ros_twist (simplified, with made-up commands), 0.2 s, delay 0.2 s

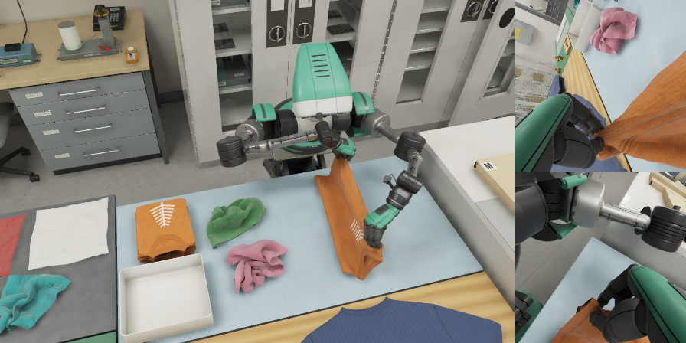R 330 58 942, -18 0 -98, -5 100 1, 0, tips 16 41 123, 17 56 124, 7 45 63, -10 43 56, -22 42 51. L 735 41 945, 42 2 -91, -6 100 0, 0, tips 10 -49 120, 18 -58 125, 2 -58 126, -12 -51 121, -28 -53 109. Base. Camera 1444 -478 2077, -69 13 -71, 19 98 -1

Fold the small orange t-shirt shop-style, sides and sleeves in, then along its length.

right_twist: {linear: {x: -0.002, y: -0.064, z: 0.032}, angular: {x: -0.03, y: 0.05, z: -0.01}}
right_gripper: {position: 0.000}
right_thumb: {thumb_x: 0.000, thumb_y: 0.000, thumb_z: 0.000}
right_index: {index_x: 0.000, index_y: 0.000, index_z: 0.000}
right_middle: {middle_x: 0.000, middle_y: 0.000, middle_z: 0.000}
right_ring: {ring_x: 0.000, ring_y: 0.000, ring_z: 0.000}
right_little: {little_x: 0.000, little_y: 0.000, little_z: 0.000}
left_twist: {linear: {x: 0.005, y: -0.064, z: 0.036}, angular: {x: 0.00, y: -0.07, z: 0.00}}
left_gripper: {position: 0.000}
left_thumb: {thumb_x: 0.000, thumb_y: 0.000, thumb_z: 0.000}
left_index: {index_x: 0.000, index_y: 0.000, index_z: 0.000}
left_middle: {middle_x: 0.000, middle_y: 0.000, middle_z: 0.000}
left_ring: {ring_x: 0.000, ring_y: 0.000, ring_z: 0.000}
left_little: {little_x: 0.000, little_y: 0.000, little_z: 0.000}
cmd_vel: {linear: {x: 0.000, y: 0.000}, angular: {z: 0.00}}
